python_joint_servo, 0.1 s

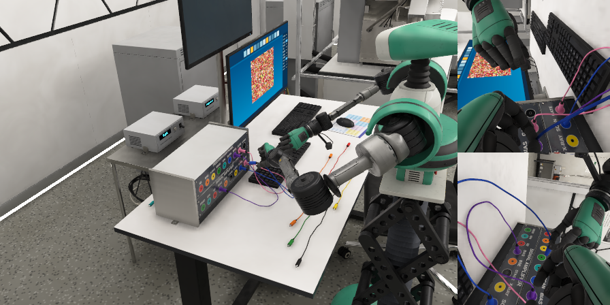R joints 54 65 -84 113 -2 -8 1, 503 -138 161, 85 5 -52, -2 100 6, 8, tips 18 30 106, 18 64 108, 6 43 74, -10 40 66, -22 39 60. L joints 59 42 -83 102 25 -19 -17, 540 4 170, 79 -10 -61, 2 99 -13, 0, tips 18 -40 107, 19 -52 108, 7 -45 63, -10 -43 56, -22 -42 51. Torso joints 373. Base. Camera -37 1357 1031, 41 -78 -48, -90 -43 -6
right.servo_j([0.946, 1.141, -1.474, 1.975, -0.026, -0.139, 0.023])
right.gripper.move(0.008)
right.move_thumb(0.018, 0.030, 0.106)
right.move_index(0.018, 0.064, 0.108)
right.move_middle(0.006, 0.043, 0.074)
right.move_ring(-0.010, 0.040, 0.066)
right.move_little(-0.022, 0.039, 0.060)
left.servo_j([1.028, 0.735, -1.448, 1.779, 0.440, -0.334, -0.292])
left.gripper.move(0.000)
left.move_thumb(0.018, -0.040, 0.107)
left.move_index(0.019, -0.052, 0.108)
left.move_middle(0.007, -0.045, 0.063)
left.move_ring(-0.010, -0.043, 0.056)
left.move_little(-0.022, -0.042, 0.051)
torso.move(0.373)
base.move(0.000, 0.000, 0.000)

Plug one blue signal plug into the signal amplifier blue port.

right.servo_j([1.016, 1.096, -1.496, 1.772, 0.059, 0.093, 0.079])
right.move_thumb(0.017, 0.031, 0.106)
right.move_middle(0.006, 0.044, 0.074)
left.servo_j([1.022, 0.634, -1.434, 1.620, 0.392, -0.292, -0.317])
left.move_thumb(0.018, -0.048, 0.102)
left.move_index(0.021, -0.043, 0.103)
left.move_little(-0.022, -0.041, 0.051)
